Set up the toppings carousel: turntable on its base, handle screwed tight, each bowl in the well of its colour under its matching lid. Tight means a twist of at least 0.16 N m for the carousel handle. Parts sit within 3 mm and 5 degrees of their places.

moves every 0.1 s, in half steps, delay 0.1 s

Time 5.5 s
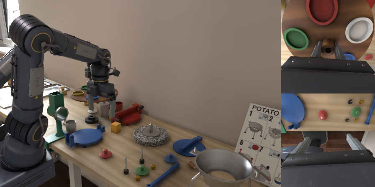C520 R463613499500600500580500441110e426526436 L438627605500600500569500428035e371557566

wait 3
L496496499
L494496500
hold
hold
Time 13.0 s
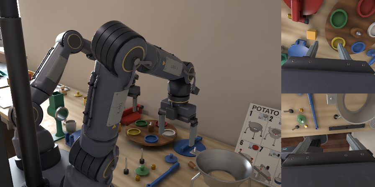C520 R533613446500600500575500434110e490526387 L486637564500600500588500453058e427544524

L403484528500462500500
L406486528500464500500
L409486528500466500500
L406486528499464502500
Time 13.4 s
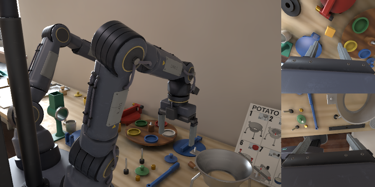C520 R533613446500600500575500434110e490526387 L463633572501600500598500482058e412537522

L407486527499464502500
L407486527500464500500
L407486527500462500500
L407486527500464500500
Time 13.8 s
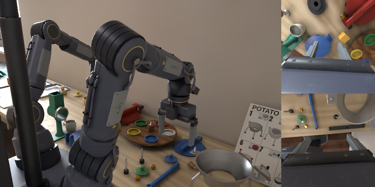C520 R533613446500600500575500434110e490526387 L445631577500600500600500506058e405535521

L409488528500464500500
L406488528500464500500
L402490530502464501500
L399494530502464501500
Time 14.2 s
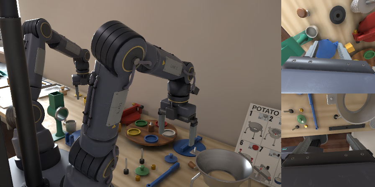C520 R533613446500600500575500434110e490526387 L422628584501600500593499536058e396533519

L400506529499464502500
L403522528499464502500
L421552522500466500500
L443574515500470500500
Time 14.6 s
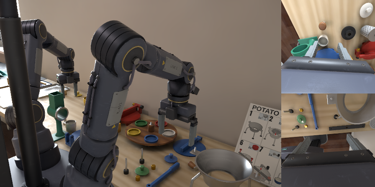C520 R532613446500600500575500434110e490526387 L402631590500600499580500560058e393536524

L468574507500476500500
L487556503502484501500
L497530497502492501500
L500508497
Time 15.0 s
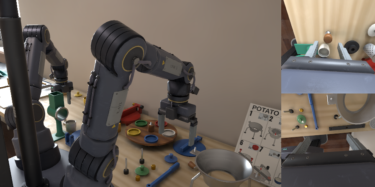C520 R533613446500600500575500434110e490526387 L396646592500600499570501572058e394540530

hold
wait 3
L501498498
L503498497
hold
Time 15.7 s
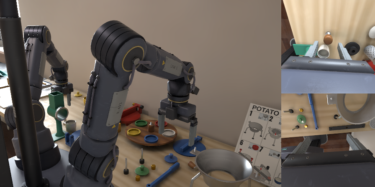C520 R532613446500600500575500434110e490526387 L396646592500600500570500572058e395540530

hold
hold
L497524500
L496548499
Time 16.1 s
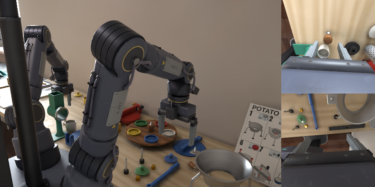C520 R532613446500600500575500434110e490526387 L396646592500600500570500572058e395540529

L496556499
L497550497501500498463
L498538499
L500530497
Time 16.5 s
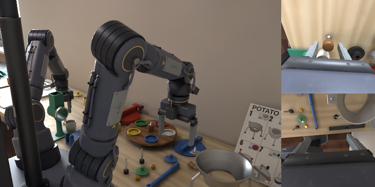C520 R532613446500600500575500434110e490526387 L396659592500600500570500572058e396546536

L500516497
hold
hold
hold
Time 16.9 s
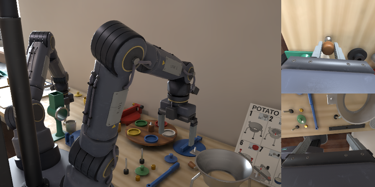C520 R532613446500600500575500434110e490526387 L396661592500600500570500572032e396547537

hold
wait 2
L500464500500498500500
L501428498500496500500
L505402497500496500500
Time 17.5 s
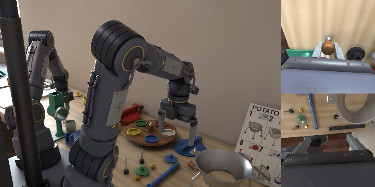C520 R532613447500600500575500434110e490526387 L396654592501600500569500573033e395543533

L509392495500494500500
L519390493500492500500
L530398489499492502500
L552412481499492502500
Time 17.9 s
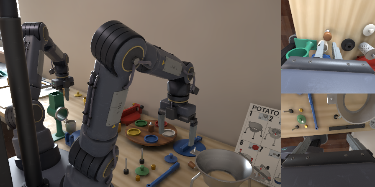C520 R532613446500600500575500434110e490526387 L399634591501600500565500576021e394536525

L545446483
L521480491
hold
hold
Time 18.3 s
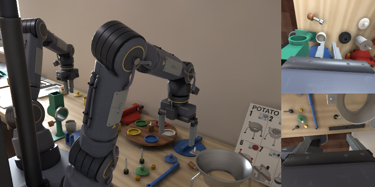C520 R533613446500600500575500434110e490526387 L406624589500600500563500578021e394533519

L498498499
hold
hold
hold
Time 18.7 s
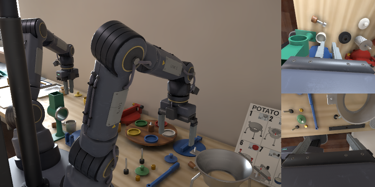C520 R533613446500600500575500434110e490526387 L406624589500600500563500577021e394533519

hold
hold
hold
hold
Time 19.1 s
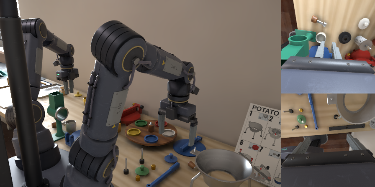C520 R533613446500600500575500434110e490526387 L406624589500600500563500577021e394533519

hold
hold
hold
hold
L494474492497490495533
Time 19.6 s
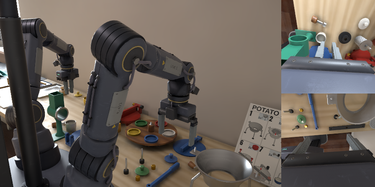C520 R533613446500600500575500434110e490526387 L406624589500600500563500577021e394533519

L485452487492482488500
L464456480489476483500
L448472475488474480500
L442484472488472480500
